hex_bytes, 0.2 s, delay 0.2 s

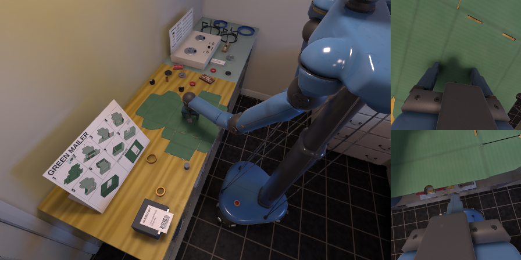R 239 1014 832, -53 82 23, 41 0 91, 0. L 0 985 881, 5 96 27, 98 0 -19, 77. Base. Camera 1003, 2 79 62, 100 -3 0

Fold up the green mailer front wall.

800800800800800800FFF80180980180080080025A800800800
